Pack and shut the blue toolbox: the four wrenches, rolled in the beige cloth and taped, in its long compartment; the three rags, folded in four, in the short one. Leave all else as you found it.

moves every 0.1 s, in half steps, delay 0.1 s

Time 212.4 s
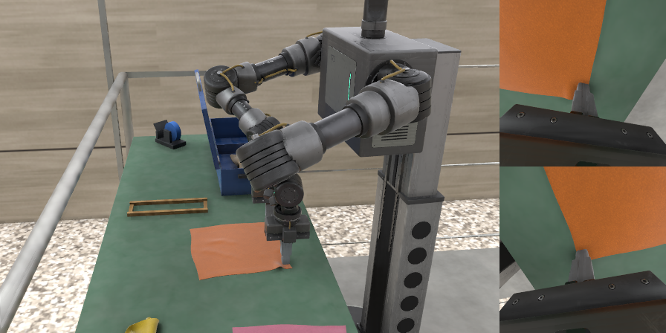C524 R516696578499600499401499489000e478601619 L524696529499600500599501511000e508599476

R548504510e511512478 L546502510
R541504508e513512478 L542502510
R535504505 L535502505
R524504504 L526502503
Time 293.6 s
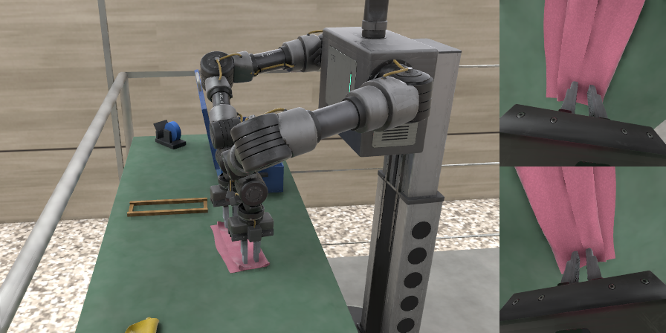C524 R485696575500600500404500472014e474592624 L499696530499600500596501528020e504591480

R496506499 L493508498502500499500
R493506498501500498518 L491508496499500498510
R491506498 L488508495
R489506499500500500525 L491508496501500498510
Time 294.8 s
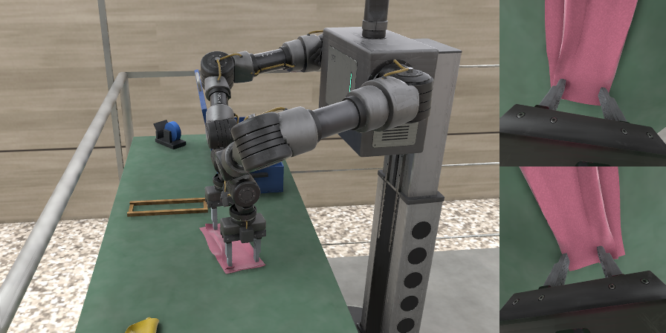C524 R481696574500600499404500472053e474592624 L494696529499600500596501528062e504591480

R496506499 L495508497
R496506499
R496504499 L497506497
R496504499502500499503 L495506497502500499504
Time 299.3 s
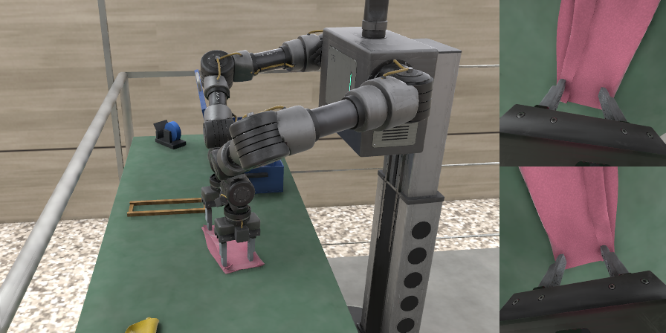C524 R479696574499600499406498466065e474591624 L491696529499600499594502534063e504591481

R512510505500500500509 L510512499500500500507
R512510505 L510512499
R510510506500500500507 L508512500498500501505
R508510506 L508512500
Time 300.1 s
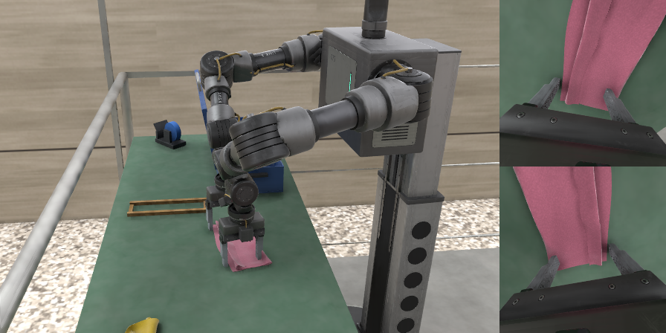C524 R482696575500600500406500466093e474592624 L494696530500600499594500534083e504591482

hold
hold
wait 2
R500500500 L499500498
R500490500499502502497 L502490499501500502503
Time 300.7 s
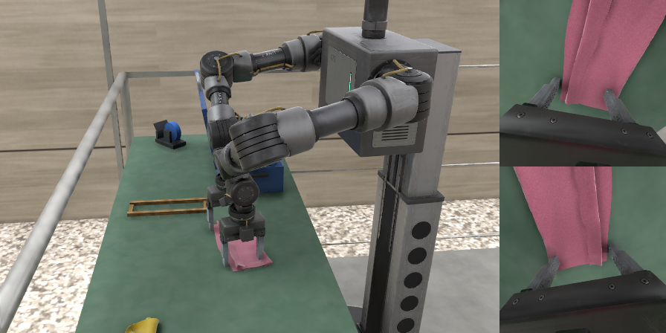C524 R483696575500600500406500465093e474592624 L494696530500600500594500534083e504591482

R498478501500502500500 L500480500501502502503
R500472500500502500493 L500474500500502500494
R502480501500502500500 L502480501500502500500
R504490501500502500487 L507490502500502500479
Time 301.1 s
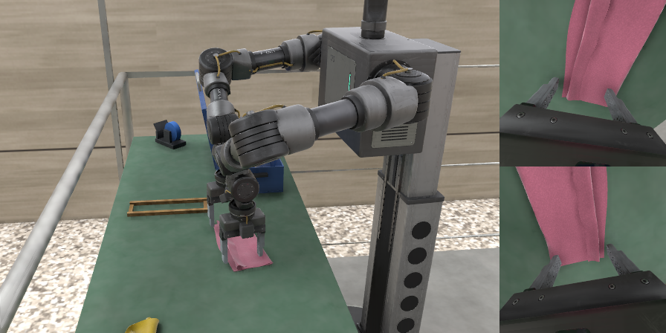C524 R483692575500600500406500467086e473589625 L494692530500600500594500533087e504589481

R513496503500504500500 L516496504500504500500
R522500506500504500481 L525500508500504500485
R532502510500504500500e500498500 L536500509500504500500e498502507
R538500511500504500479 L544500511500504500485e496498507
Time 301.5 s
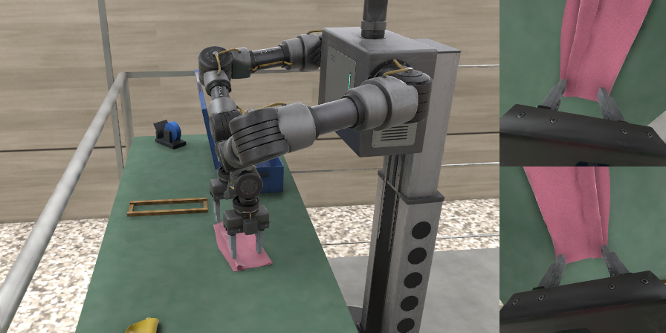C524 R486691576500600500405500469059e473588626 L498691531500600500595500531052e504588480

R539500508 L544500511500504500500e496500507
R536500509500502500491 L539500508499504498494e498508507
R527500507 L529500507
R518502506500502500500 L520502505
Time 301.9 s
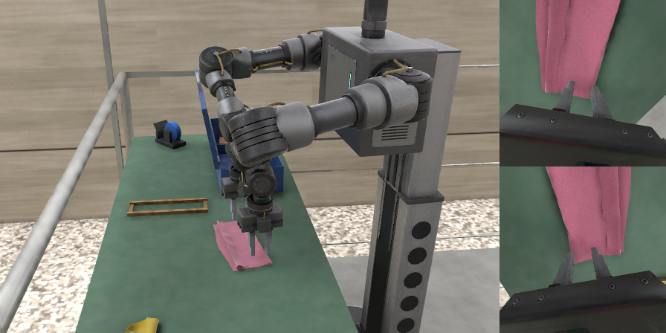C524 R494691578500600500404500471031e473588625 L507691533500600500596500528031e503589482

R509506504 L511506503
R502512501 L504512501
R500520500 L500520500
R500524500 L500524500
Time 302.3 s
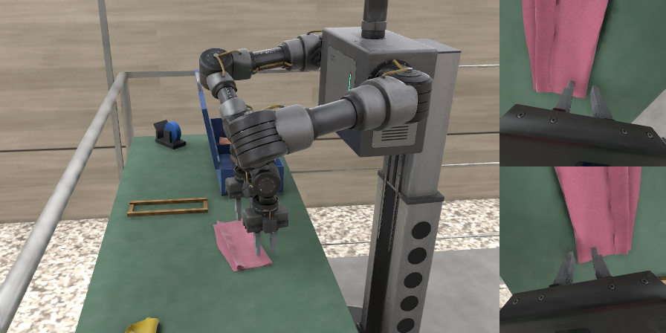C524 R496692579500600500404500472031e474590625 L509692534500600500596500528031e503590482

R500520500 L500520500
R500514500 L500514500
hold
R500504500500500500497 L500506500500500500503
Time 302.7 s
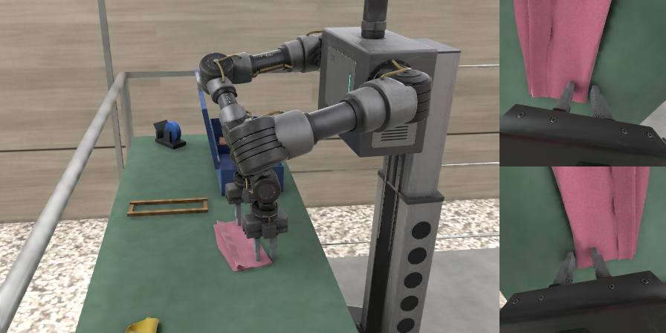C524 R496696579500600500404500472031e474593625 L509696534501600500596500528031e503594483

L500506500500500500503
R498504499499500498492 L498506501500502500492
R496504499 L496506499
R493504498499500498492 L493506498501500498482
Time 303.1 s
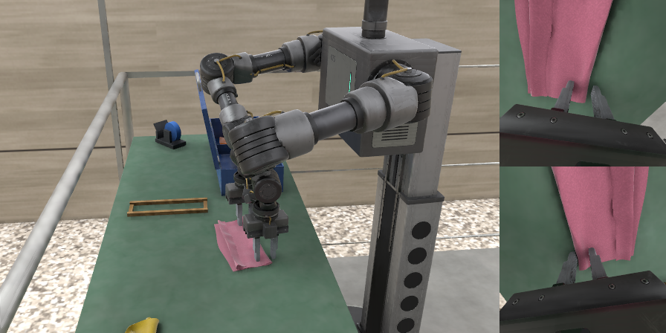C524 R496696579499600500404499472023e474593625 L509696534500600499596501528034e503594483

R491504498 L493506498
R493504498502500499494 L493506496500500500493
R491504496 L491506496500500500500
R491504496500500500495 L491506496500500500497
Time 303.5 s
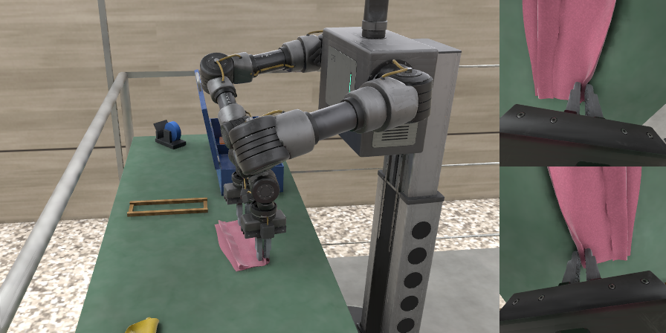C524 R495696578500600500404500472011e474593625 L508696533500600499596500527008e503593482

R489504499 L491506496
R491504498 L491506496
R491504498
L495506497
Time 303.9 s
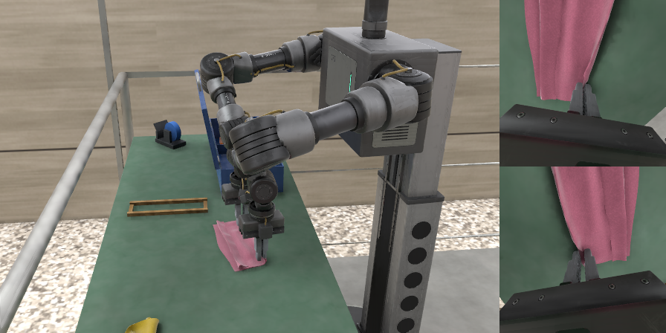C524 R493696578500600500404500472009e474593625 L506696533500600499596501527003e504593482

hold
hold
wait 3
R496496501 L497498497
R494486500 L495488497502500499500
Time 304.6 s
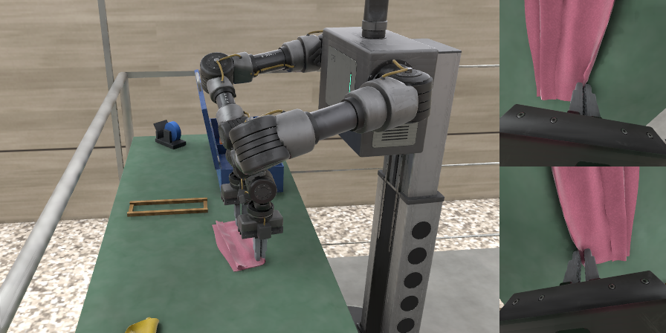C524 R493696578500600500404500472009e474593625 L506696533500600499596500527003e504593482

R493476498499502498500 L495476497
R495468497 L495468497502500499500
R494462500498500501500 L493464498e500464492
R491462498 L491462498502500499500
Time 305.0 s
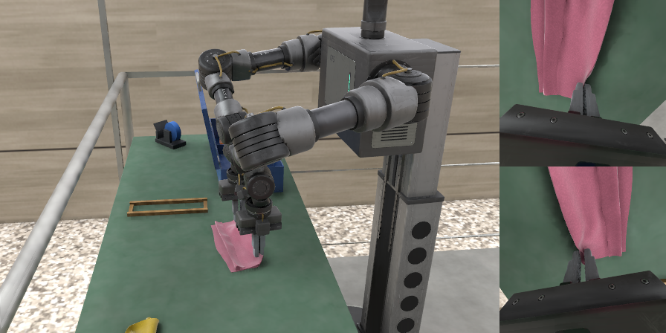C524 R491691577500600500404500473009e473589626 L505691532500600501596500527002e504589480

R486460495 L484458496
R482458494 L480458493502500499500
R473452493e497456505 L475454492
R471452491e497456505 L471452491
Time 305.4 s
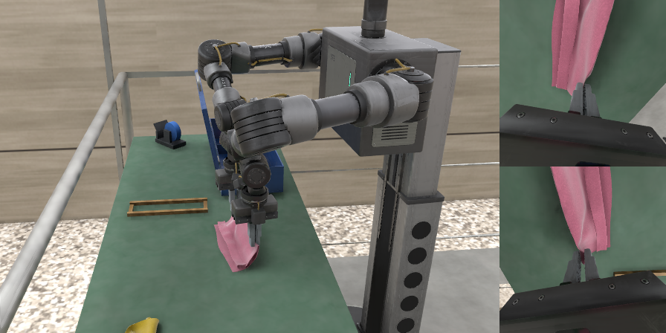C524 R488683577500600499404500472009e472583627 L501683531500600502596499527002e505582478

R471452493e498460509 L471452493
R474456495e500466506 L474456495
R480462495e501468504 L480462493
R484464494 L482464494
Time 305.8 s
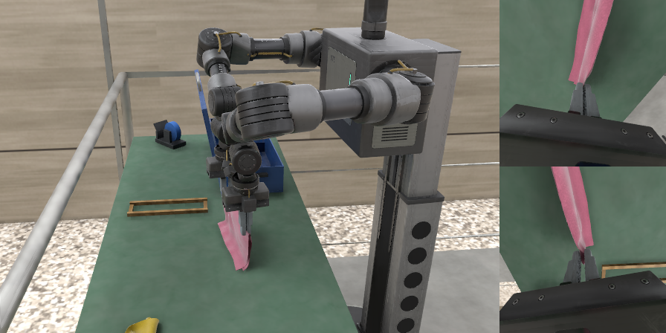C524 R482672575500600499404500472009e472574628 L496673530500600502596499527002e506573476

R486470495 L486470495
R487470497 L487470497
R489476499 L489476499
R494482500 L494482500
